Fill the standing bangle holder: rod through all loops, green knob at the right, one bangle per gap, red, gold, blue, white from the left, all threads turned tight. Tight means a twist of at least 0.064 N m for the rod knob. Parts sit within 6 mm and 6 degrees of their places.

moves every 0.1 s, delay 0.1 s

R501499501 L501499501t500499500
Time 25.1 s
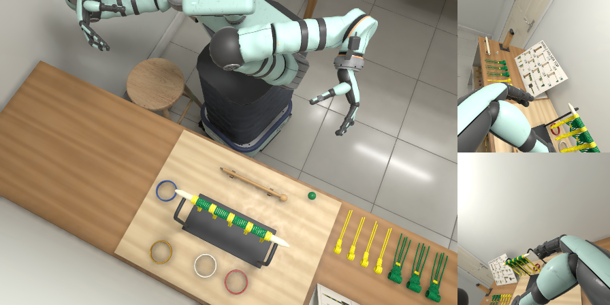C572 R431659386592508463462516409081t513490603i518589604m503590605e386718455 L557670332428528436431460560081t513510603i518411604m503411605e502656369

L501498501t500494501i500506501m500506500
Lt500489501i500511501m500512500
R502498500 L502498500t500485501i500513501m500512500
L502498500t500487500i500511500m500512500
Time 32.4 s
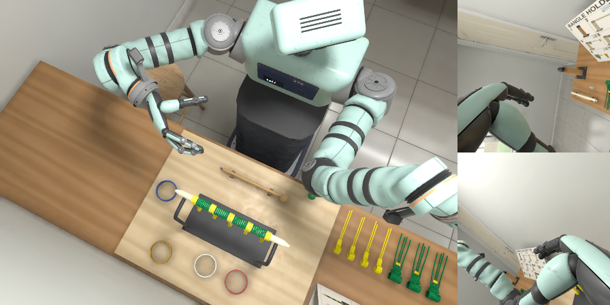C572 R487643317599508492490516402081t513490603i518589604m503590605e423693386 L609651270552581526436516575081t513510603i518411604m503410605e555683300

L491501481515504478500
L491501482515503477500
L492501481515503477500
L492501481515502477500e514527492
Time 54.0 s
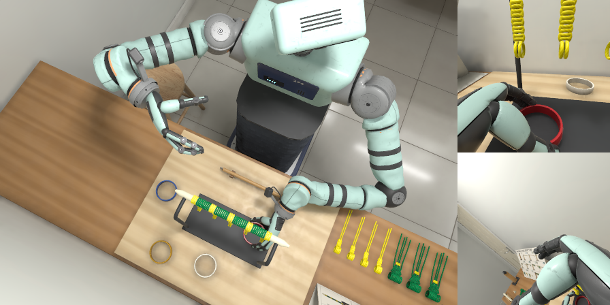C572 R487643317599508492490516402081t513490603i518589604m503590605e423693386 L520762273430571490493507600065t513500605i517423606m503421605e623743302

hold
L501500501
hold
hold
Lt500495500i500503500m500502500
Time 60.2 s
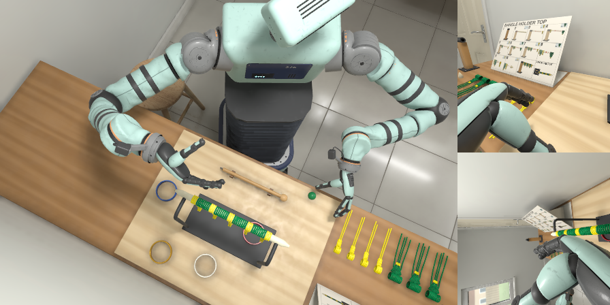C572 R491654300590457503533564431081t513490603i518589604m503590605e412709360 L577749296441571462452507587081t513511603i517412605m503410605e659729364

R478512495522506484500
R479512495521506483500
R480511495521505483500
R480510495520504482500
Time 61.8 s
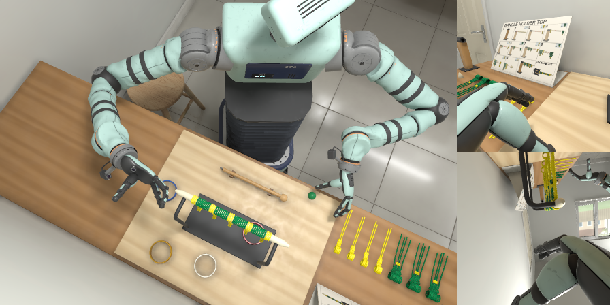C572 R450676285504451413597521492081t513490603i518589604m503590605e405722387 L577749296441571462452507587081t513511603i517412605m503410605e659729364

R488515496517503478500
R490518497517502478500
R493521497517502478500
R495522497517502478500
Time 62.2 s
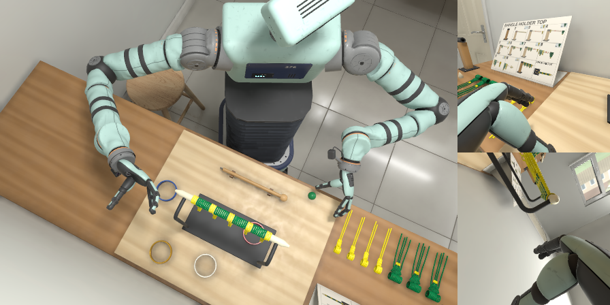C572 R444685282488477403599490490081t513490603i518589604m503590605e403717393 L577749296441571462452507587081t513511603i517412605m503410605e659729364

R495522497517502478500
R495522497517503478500
R495522497517503478500
R495522497516504478500
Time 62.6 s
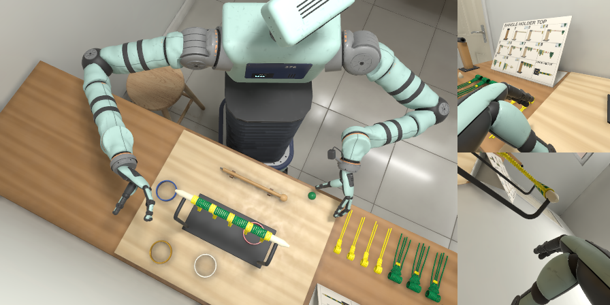C572 R441697280482508402590461480081t513490603i518589604m503590605e402711395 L577749296441571462452507587081t513511603i517412605m503410605e659729364

R495522496515504478500
R495522496515505477500
R496521496514505477500
R497521496514505477500
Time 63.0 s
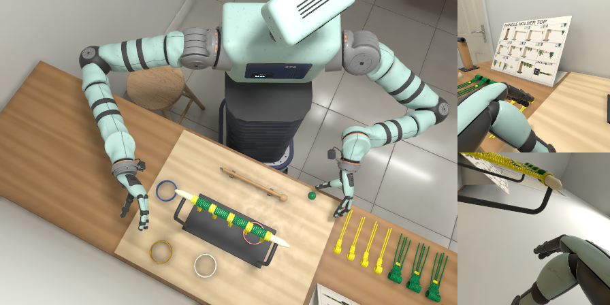C572 R439709278483537409570439462081t513490603i518589604m503590605e402707395 L577749296441571462452507587081t513511603i517412605m503410605e659729364

R498521496513505476500e500498494
R499521496513506476500
R500521496512506476500
R500520496512506476500
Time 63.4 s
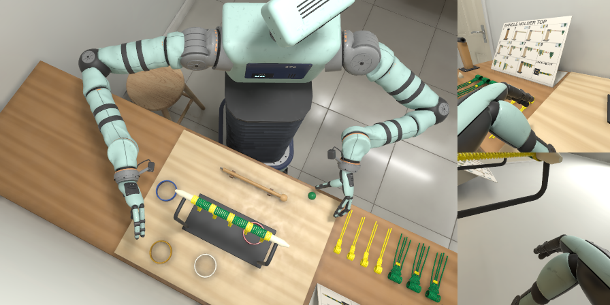C572 R438718276493557418545428446081t513490603i518589604m503590605e402706392 L577749296441571462452507587081t513511603i517412605m503410605e659729364

R500521496512506475500
R499521496511507476500
R499521496511508476500
R500521496512508476500
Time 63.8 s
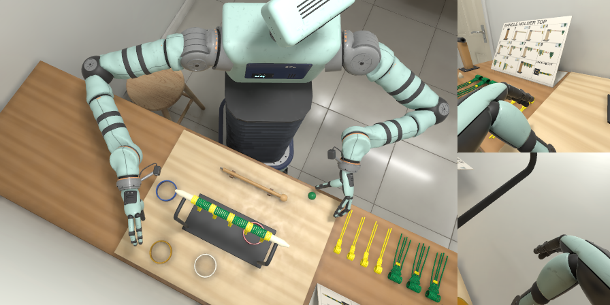C572 R439730274512571431506430429081t513490603i518589604m503590605e403711389 L577749296441571462452507587081t513511603i517412605m503410605e659729364

R500521496512508476500
R500521496511508477500
R499522496511509477500
R499522496512510477500
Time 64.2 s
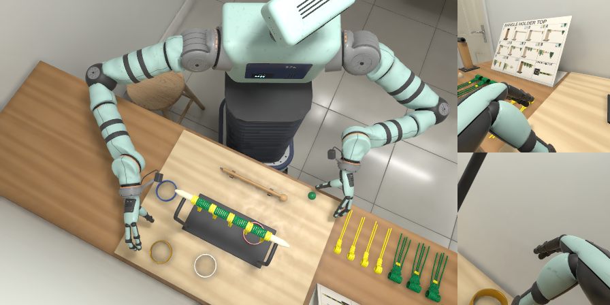C572 R439741272531575442474448419081t513490603i518589604m503590605e404715385 L577749296441571462452507587081t513511603i517412605m503410605e659729364

R500522497512510477500e504508490
R500521497511510478500
R500519497510509480500
R500516497509508483500
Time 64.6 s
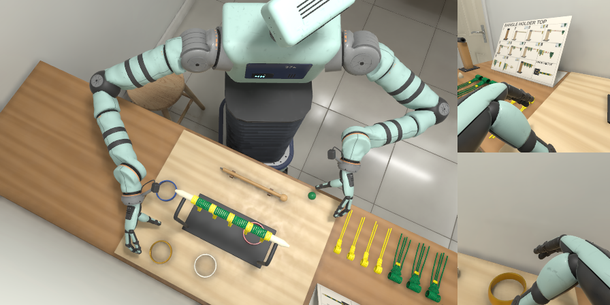C572 R439751270549571449448477418081t513490603i518589604m503590605e406720382 L577749296441571462452507587081t513511603i517412605m503410605e659729364

R500511498506506488500
R500506500504504493500
R500502501502502497500
hold
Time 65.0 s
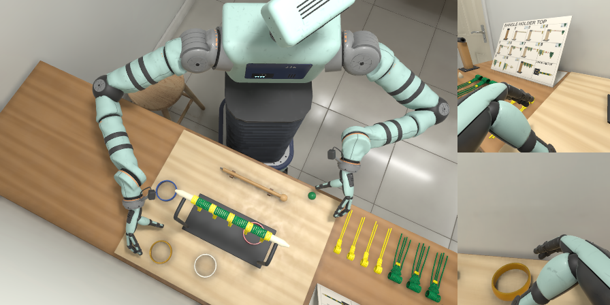C572 R439756269556567451439493421081t513490603i518589604m503590605e407722380 L577749296441571462452507587081t513511603i517412605m503410605e659729364

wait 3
R501497501
R501496502
R501497502
hold
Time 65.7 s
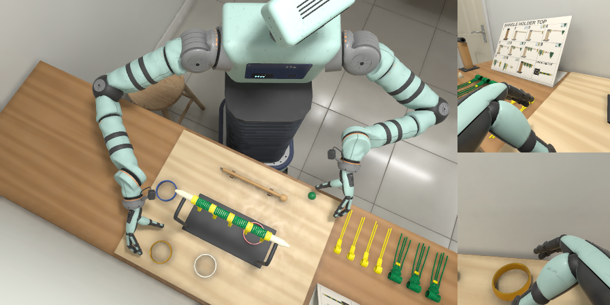C572 R439755269556566451439493421081t513490603i518589604m503590605e407722380 L577749296441571462452507587081t513511603i517412605m503410605e659729364

hold
R505498499
R510498497500499500500
R515498494500496500500
R520498491500493500500
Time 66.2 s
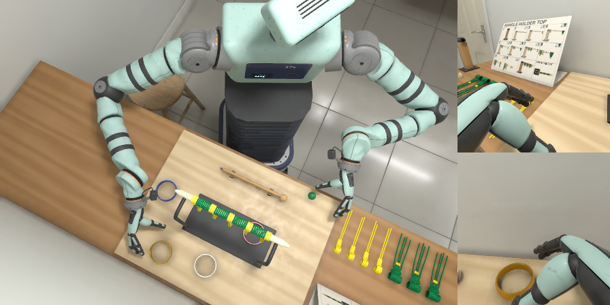C572 R442755268556566451439493421081t513490603i518589604m503590605e408723379 L577749296441571462452507587081t513511603i517412605m503410605e659729364

R524498488500489500500
R525498487500485500500
R525498488500482500500
R523498488500481500500
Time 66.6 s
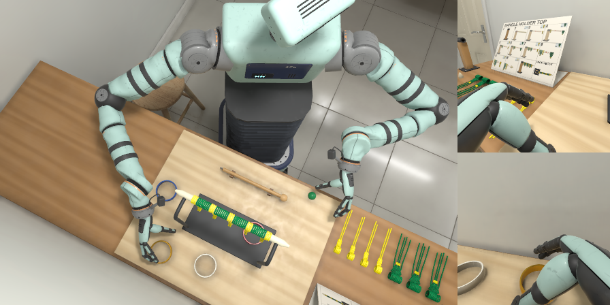C572 R452756263564567461453494412081t513490603i518589604m503590605e410721370 L577749296441571462452507587081t513511603i517412605m503410605e659729364

R521497487499480500500
R521496487499480500500
R523496487500479500500
R525497487500479500500
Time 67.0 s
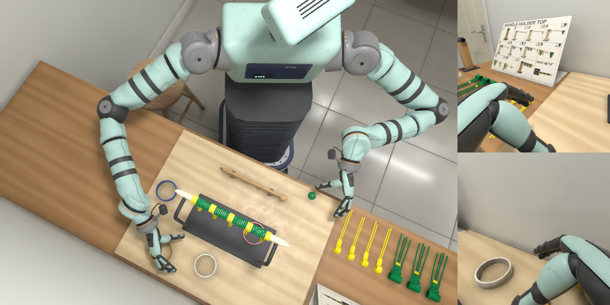C572 R461756258572567479477493403081t513490603i518589604m503590605e415720360 L577749296441571462452507587081t513511603i517412605m503410605e659729364

R526498487499481500500
R526498488499484500500
R525498489500488500500
R522498490500492500500
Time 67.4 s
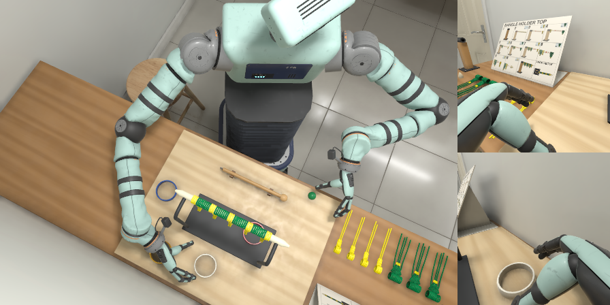C572 R473755252575566503510493401081t513490603i518589604m503590605e428727347 L577749296441571462452507587081t513511603i517412605m503410605e659729364

R517498493500496500500
R511498496
R505498498
hold
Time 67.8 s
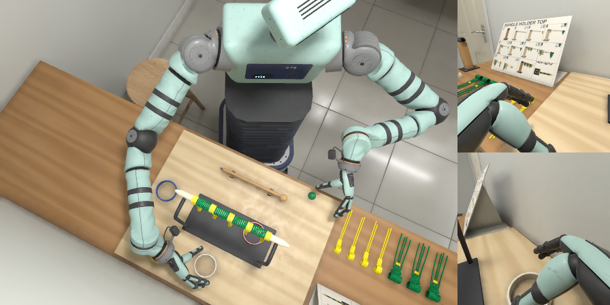C572 R480755249575566509518493402081t513490603i518589604m503590605e435727340 L577749296441571462452507587081t513511603i517412605m503410605e659729364

hold
hold
hold
R500501502
R501504502
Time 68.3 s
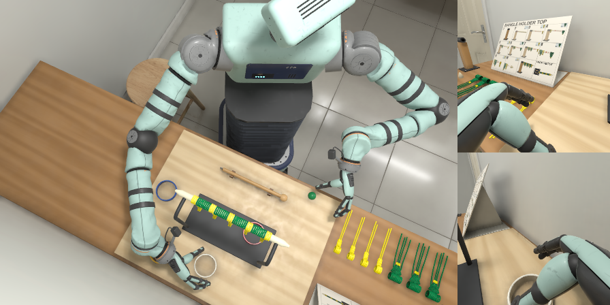C572 R481755248575566509518493402081t513490603i518589604m503590605e435727340 L577749296441571462452507587081t513511603i517412605m503410605e659729364

R501508501
R500510501
R500512502499500501500
R501512502
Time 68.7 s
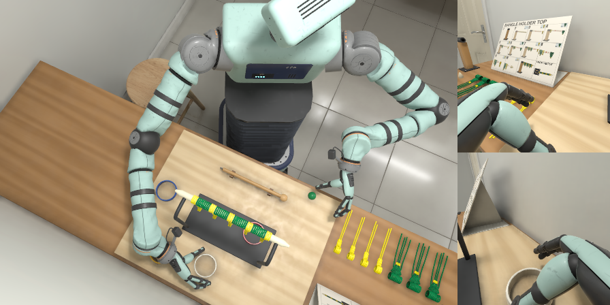C572 R481760248575566509518493402081t513490603i518589604m503590605e437729340 L577749296441571462452507587081t513511603i517412605m503410605e659729364

R500510502
R500507501
R500504501
R500501501
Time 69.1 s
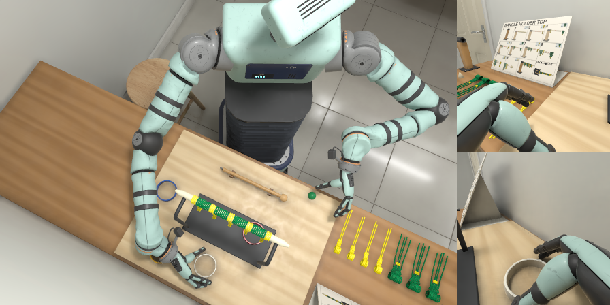C572 R481765248574567509518493402081t513490603i518589604m503590605e438731340 L577749296441571462452507587081t513511603i517412605m503410605e659729364

R500500502
hold
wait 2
Rt500505501i500495501m500494500
Rt500511501i500489501m500488500
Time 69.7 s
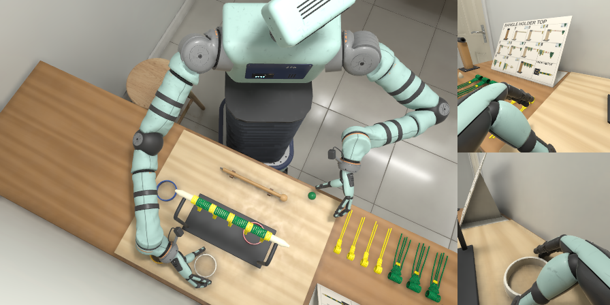C572 R481765249574567508518492402081t513490603i518589604m504590605e439731340 L577749296441571462452507587081t513511603i517412605m503410605e659729364

Rt500509501i500488501m500487500
Rt499506500i500496500m499494500
Rt499505500i500497500m499495500
Rt499504500i500499500m499499500
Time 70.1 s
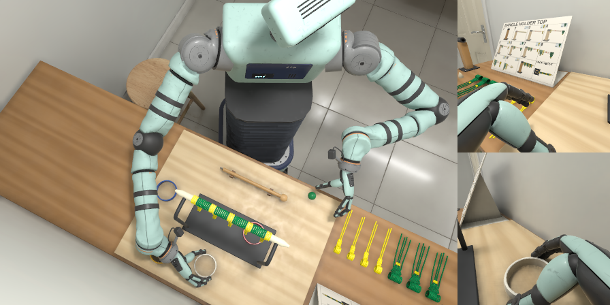C572 R481765249574567508518492402069t513498604i518578606m504581605e439731340 L577749296441571462452507587081t513511603i517412605m503410605e659729364

R500499501t500507501i500495500m499497500
Rt500511501i500493500m499496500
R500497501t500511501
R500495501t500512501i500491501m499494501
R499490502m500494500
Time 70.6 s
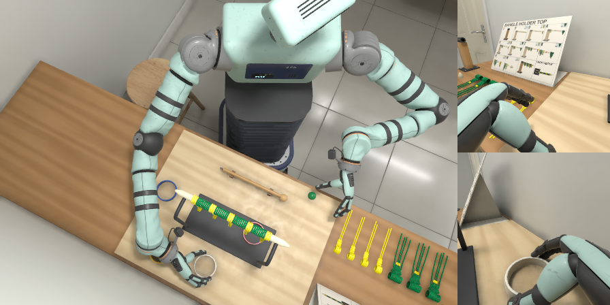C572 R481765248574567508518492402066t513500605i518578605m504580605e439731340 L577749296441571462452507587081t513511603i517412605m503410605e659729364

R498483503
R495480505i499492500
R489481507500502500500
R483485510500505499500e480492512
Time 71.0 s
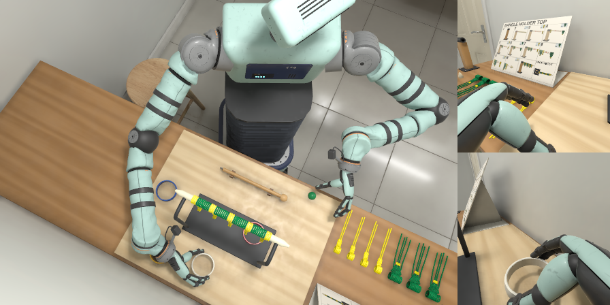C572 R480759250574567508517493402065t513500605i518577606m504578605e436729341 L577749296441571462452507587081t513511603i517412605m503410605e659729364

R477490514500508499500
R474495516500513500500
R474497516500517500500
R475498516500519500500
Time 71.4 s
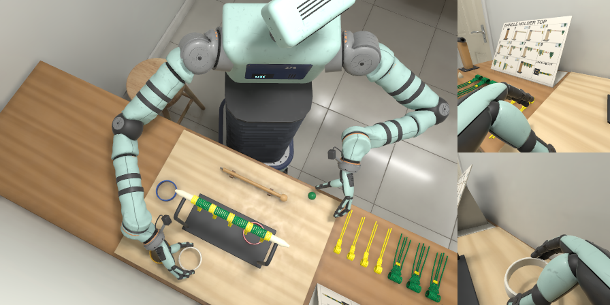C572 R469755255574567496501492400065t513500605i517577605m504578605e424726350 L577749296441571462452507587081t513511603i517412605m503410605e659729364

R475499515500521500500
R476499515500522500500
R478499516501521499500e484481522
R478499517500520499500e490506524
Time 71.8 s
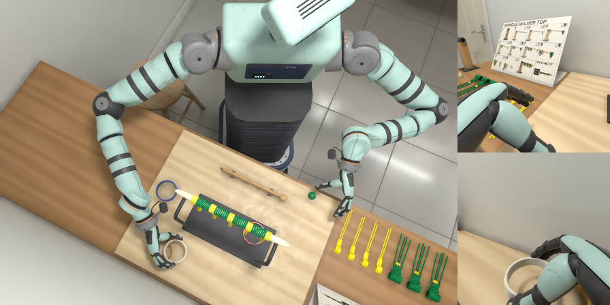C572 R458756260569567473469493405065t513500605i517577605m504578605e412715362 L577749296441571462452507587081t513511603i517412605m503410605e659729364

R477499516500520499500e493518526
R475498516500519500500e495519524
R475498517500516500500
R479499521500514500500
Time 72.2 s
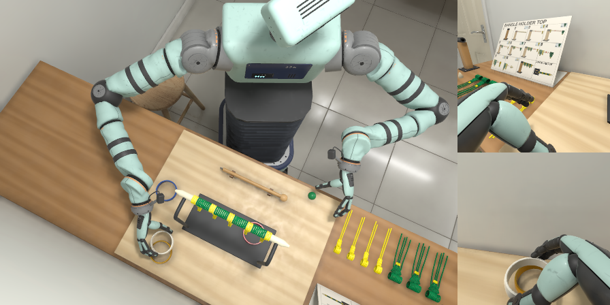C572 R447755267559567454444493418065t513500605i517577605m504578605e408719374 L577749296441571462452507587081t513511603i517412605m503410605e659729364

R485500526500513500500
R493501530500513500500
R500502533500515500500
R503504531500515500500
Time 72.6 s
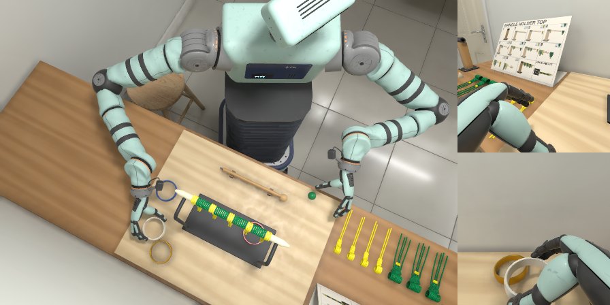C572 R442756278549566444429493430065t513500605i517577605m504578605e406723385 L577749296441571462452507587081t513511603i517412605m503410605e659729364

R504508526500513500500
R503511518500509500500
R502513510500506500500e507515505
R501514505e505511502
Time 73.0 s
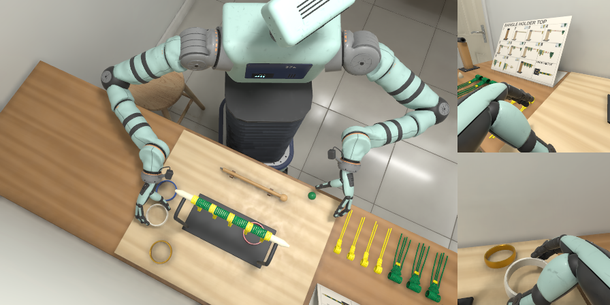C572 R443759287540566436419493442065t513500605i517577605m504578605e408733394 L577749296441571462452507587081t513511603i517412605m503410605e659729364

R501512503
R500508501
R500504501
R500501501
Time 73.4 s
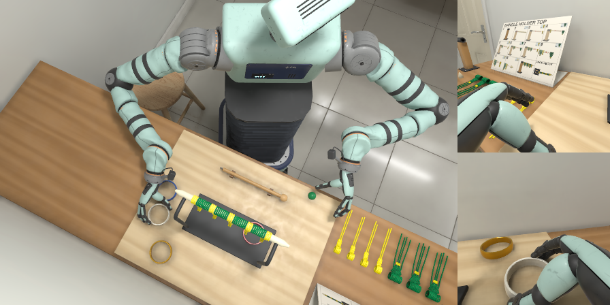C572 R443765288538566435417493444065t513500605i517577605m504578605e410736395 L577749296441571462452507587081t513511603i517412605m503410605e659729364

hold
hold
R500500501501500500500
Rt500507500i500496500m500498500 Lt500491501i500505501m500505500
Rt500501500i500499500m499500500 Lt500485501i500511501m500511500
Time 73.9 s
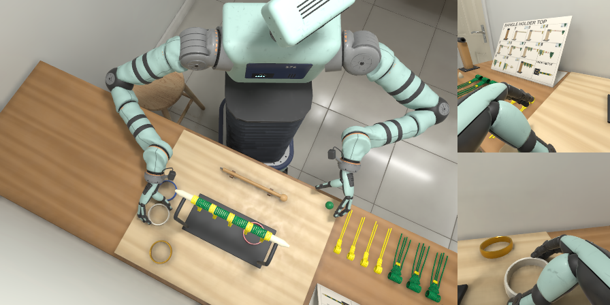C572 R443765288538566435417493444065t513500605i518577605m504579605e410737395 L577749296441571462452507587081t513511603i517412605m503410605e659729364

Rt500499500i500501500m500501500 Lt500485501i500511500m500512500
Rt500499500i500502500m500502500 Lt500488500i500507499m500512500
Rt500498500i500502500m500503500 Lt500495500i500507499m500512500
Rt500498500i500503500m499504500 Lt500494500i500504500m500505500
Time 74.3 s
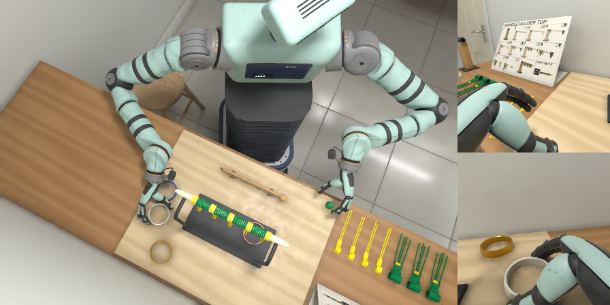C572 R443765288538566436417493444069t513498604i518579605m505579605e410737395 L577749296441571462452507587056t513494605i517425605m503425605e659729364

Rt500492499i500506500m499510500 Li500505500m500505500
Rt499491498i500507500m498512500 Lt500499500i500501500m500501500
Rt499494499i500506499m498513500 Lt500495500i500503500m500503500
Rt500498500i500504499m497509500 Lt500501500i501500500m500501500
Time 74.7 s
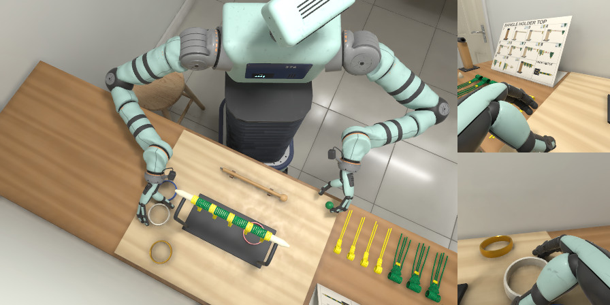C572 R443765288538566436417493444081t513491604i518585605m505587605e410737395 L577749296441571462452507587047t513490605i517430605m503430605e659729364

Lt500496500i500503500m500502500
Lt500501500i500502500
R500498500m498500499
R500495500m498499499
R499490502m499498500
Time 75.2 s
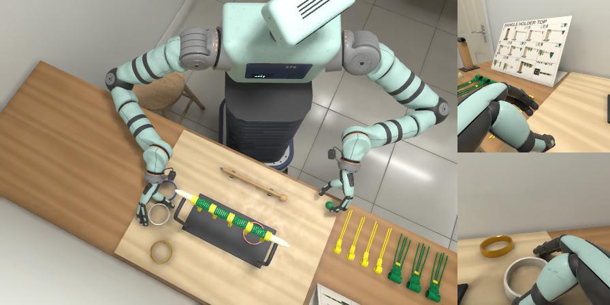C572 R443765288538566436417493444081t513489603i518588605m503595605e410737395 L577749296441571462452507587043t513488605i517432605m503432606e659729364

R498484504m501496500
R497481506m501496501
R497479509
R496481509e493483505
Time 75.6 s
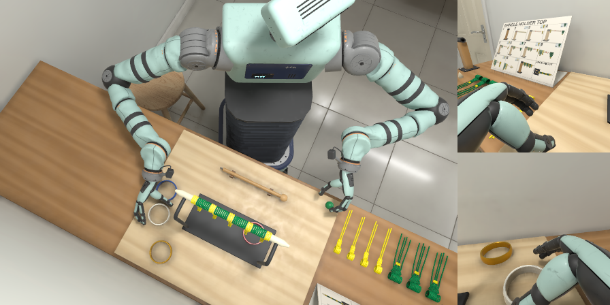C572 R442760289538566436417493444081t513489603i518588605m503591605e408733396 L577749296441571462452507587044t513489605i517432605m503433606e659729364

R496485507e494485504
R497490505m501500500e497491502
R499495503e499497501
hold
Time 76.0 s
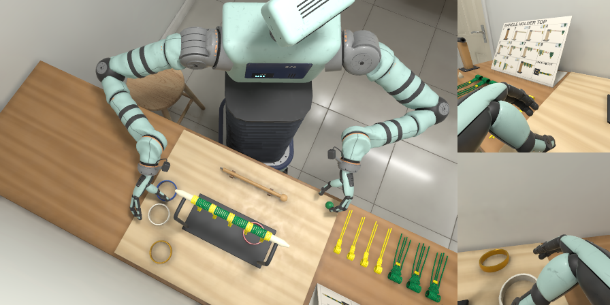C572 R440754292538566436417493444081t513489603i518588605m503590605e406727398 L577749296441571462452507587044t513489605i517432605m503433606e659729364

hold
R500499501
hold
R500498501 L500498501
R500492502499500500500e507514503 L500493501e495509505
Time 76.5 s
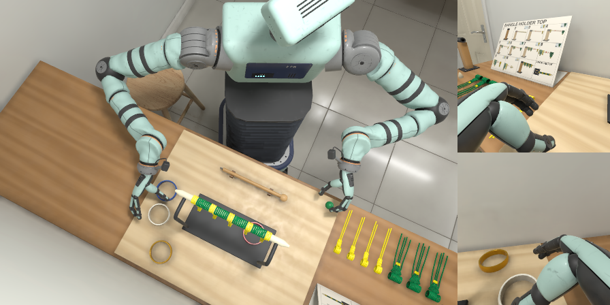C572 R440754292538566436417494444081t513489603i518588605m504590605e406726398 L577749296441571462452507587044t513489605i517432605m503433606e659729364

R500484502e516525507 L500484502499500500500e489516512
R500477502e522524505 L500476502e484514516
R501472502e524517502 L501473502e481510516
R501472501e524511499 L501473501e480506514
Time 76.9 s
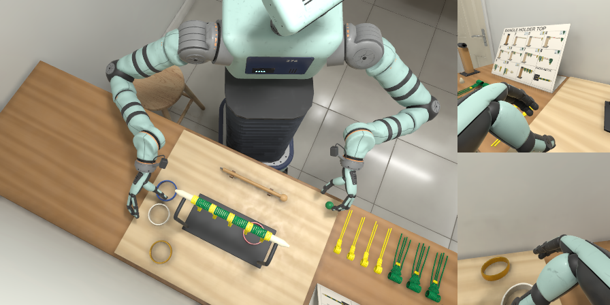C572 R440746293538566435417493444081t513489603i518588605m504590605e411734401 L576741296441571461452508587044t513489605i517432605m503433606e655733368

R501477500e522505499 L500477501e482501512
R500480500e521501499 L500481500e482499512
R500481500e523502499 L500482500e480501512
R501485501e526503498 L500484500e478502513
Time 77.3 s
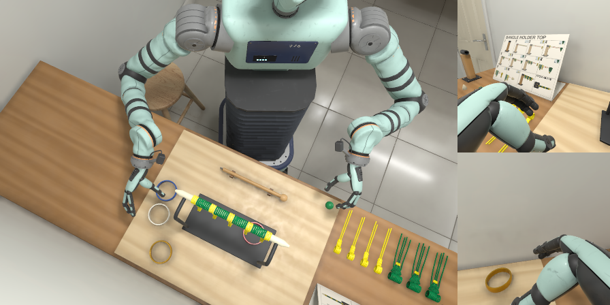C572 R440736293538566435417493444081t513489603i518588605m504590605e421736401 L577731296441571461452508587044t513489605i517432605m503433606e647734374

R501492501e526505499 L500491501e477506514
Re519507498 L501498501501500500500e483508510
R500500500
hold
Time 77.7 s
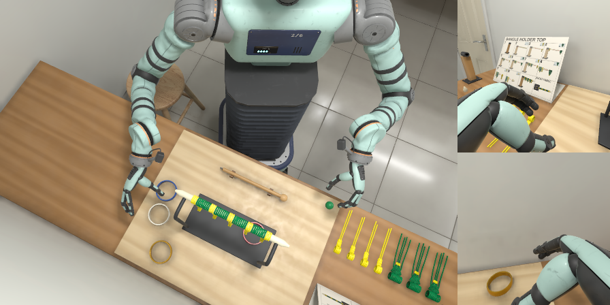C572 R440733293538566435417493444081t513489603i518588605m504590605e431738401 L577729297440571462452506588044t513489605i517432605m503433606e638736379

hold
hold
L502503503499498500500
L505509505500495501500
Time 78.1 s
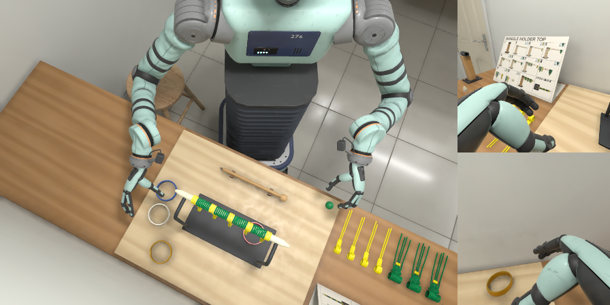C572 R440733292538566435417493444081t513489603i518588605m504590605e431738401 L577729296441571462452507587044t513489605i517432605m503433606e638736379

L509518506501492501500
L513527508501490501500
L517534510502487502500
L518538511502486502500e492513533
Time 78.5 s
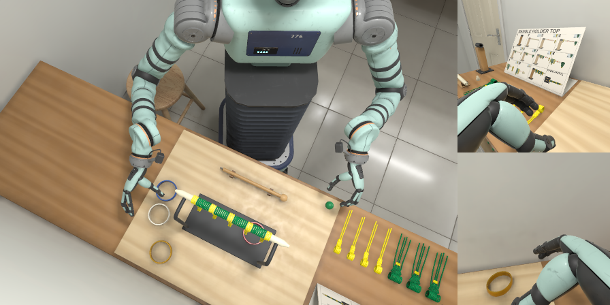C572 R440733292538566435417493444081t513489603i518588605m504590605e431738401 L582739299445571455441504580044t513489605i517432605m503433606e636741387

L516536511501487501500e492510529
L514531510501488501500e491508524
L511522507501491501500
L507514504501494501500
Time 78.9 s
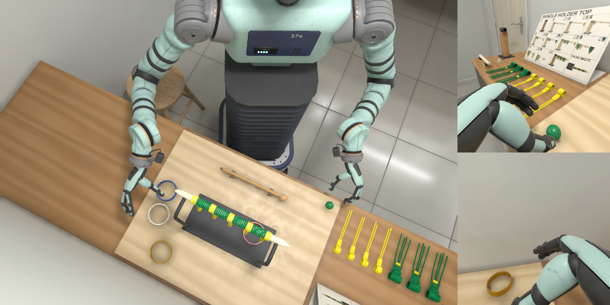C572 R440733293538566435417493444081t513489603i518588605m504590605e431738401 L588753302452570448428501569044t513489605i517432605m503433606e633745400

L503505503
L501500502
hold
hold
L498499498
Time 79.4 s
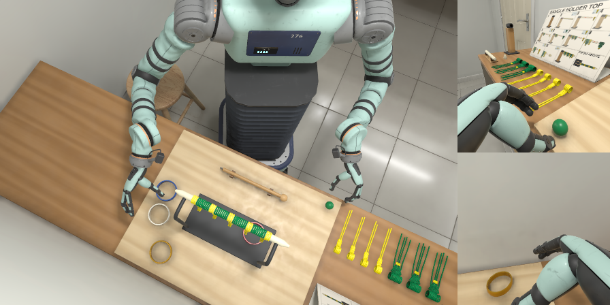C572 R440733292538566435417493444081t513489603i518588605m504590605e431738401 L590757303454570446424500565044t513489605i517432605m503433606e631746403

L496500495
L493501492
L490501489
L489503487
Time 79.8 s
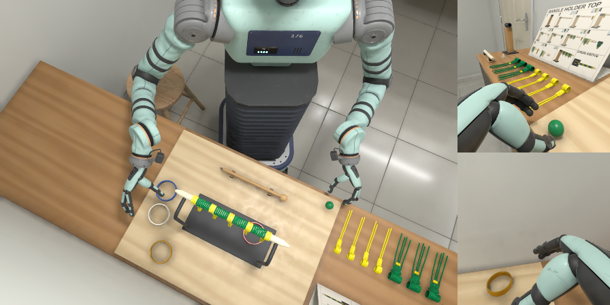C572 R440733292538566435417493444081t513489603i518588605m504590605e431738401 L588758301454570446424500565044t513489605i517432605m503433606e629747401

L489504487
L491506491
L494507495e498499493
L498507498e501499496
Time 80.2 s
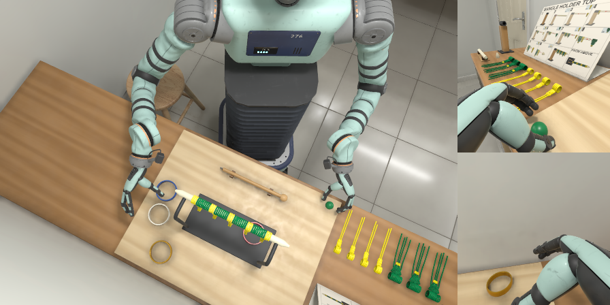C572 R440733292538566435417493444081t513489603i518588605m504590605e431738401 L583761295454570446424500565044t513489605i517432605m503433606e624748395

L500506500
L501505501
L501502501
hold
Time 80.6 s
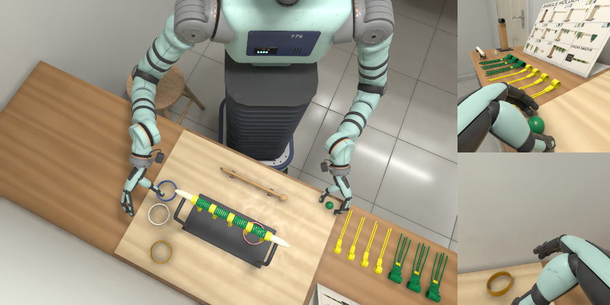C572 R440733292538566435417493444081t513489603i518588605m504590605e431738401 L582764294454570446424500565044t513489605i517432605m503433606e625748395

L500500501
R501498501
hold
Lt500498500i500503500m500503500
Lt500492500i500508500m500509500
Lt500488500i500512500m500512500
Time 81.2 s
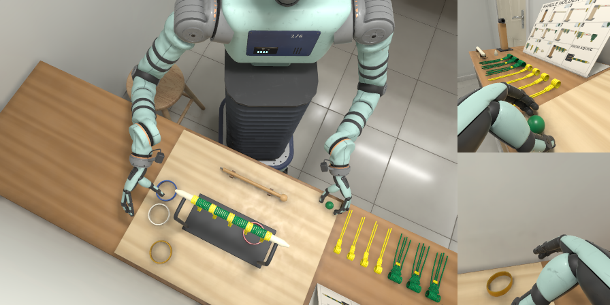C572 R440733293538566435417493444081t513489603i518588605m504590605e431738401 L582764295454570446424500565042t513488605i517434605m504433605e625748395

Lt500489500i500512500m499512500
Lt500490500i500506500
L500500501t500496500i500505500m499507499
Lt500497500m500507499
